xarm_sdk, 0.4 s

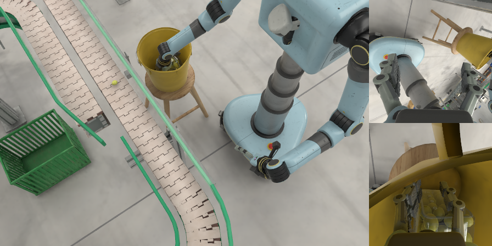R 407 -467 555, 16 -13 -98, 19 -97 16, 36. L 368 190 733, 2 -62 -79, 32 -74 59, 104. Camera 760 459 2064, -18 -37 -91, -83 55 -6
right.set_servo_cartesian([407.5, -466.6, 554.7, 171.0, -7.4, 12.0])
right.set_gripper_position(294)
left.set_servo_cartesian([368.4, 189.9, 733.0, 143.1, 10.3, 15.6])
left.set_gripper_position(850)

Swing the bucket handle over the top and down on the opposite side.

right.set_servo_cartesian([407.8, -469.7, 644.6, 172.3, -8.1, 11.3])
right.set_gripper_position(441)
left.set_servo_cartesian([368.0, 189.8, 733.2, 143.1, 10.3, 15.6])
